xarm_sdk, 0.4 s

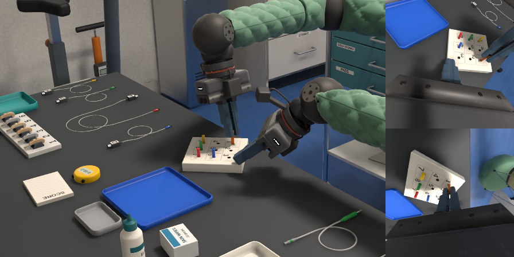R 603 -660 852, 3 26 -97, -99 12 0, 5. L 656 -580 835, 42 -65 -64, -84 -55 0, 0. Camera 1460 252 1437, -58 -70 -42, -75 65 -6
right.set_servo_cartesian([603.3, -660.2, 851.8, 179.8, 15.0, -97.1])
right.set_gripper_position(39)
left.set_servo_cartesian([656.3, -580.4, 835.2, -179.7, -50.5, -57.2])
left.set_gripper_position(0)

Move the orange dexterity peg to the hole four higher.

right.set_servo_cartesian([629.6, -662.6, 862.1, 179.9, 15.0, -97.0])
right.set_gripper_position(0)
left.set_servo_cartesian([656.7, -580.7, 830.4, -179.7, -49.9, -57.1])
left.set_gripper_position(1)
